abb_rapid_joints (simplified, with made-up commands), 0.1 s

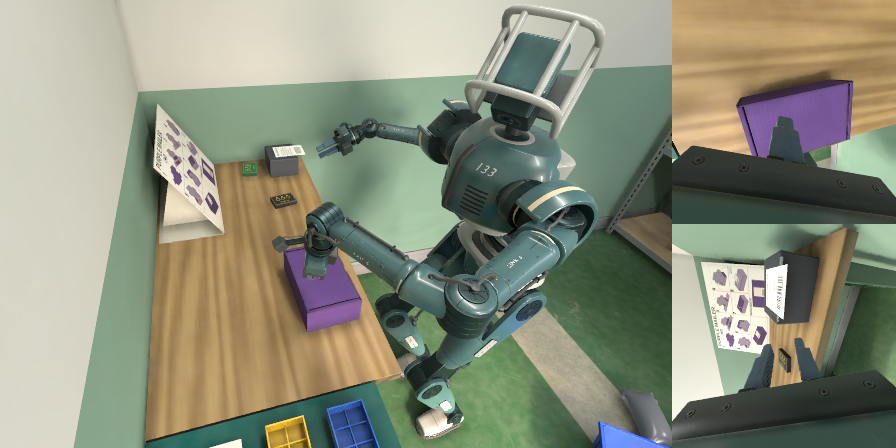R joints 131 141 -124 101 -67 40 -167, 324 -594 93, 93 5 -37, -34 -31 -89, 30. L joints 87 28 -85 86 92 -79 40, 521 60 144, 6 -26 -96, -32 -92 23, 0. Torso joints 363. Base. Camera 686 692 832, -25 -73 -63, -96 28 6
T_ROB_R: MoveAbsJ [131.0,141.4,-124.4,100.9,-67.2,40.1,-167.3], v10, fine, tool0;
T_ROB_R: g_MoveTo 30.0;
T_ROB_L: MoveAbsJ [87.3,28.0,-84.9,86.3,92.2,-79.0,39.9], v10, fine, tool0;
T_ROB_L: g_MoveTo 0.0;
Set_torso [363.4];
Set_base [0.0,0.0,0.0];

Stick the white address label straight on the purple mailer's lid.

T_ROB_R: MoveAbsJ [138.5,143.6,-125.1,93.3,-60.4,43.3,-172.2], v400, fine, tool0;
T_ROB_L: MoveAbsJ [87.2,28.0,-85.0,86.3,92.1,-78.9,39.8], v10, fine, tool0;
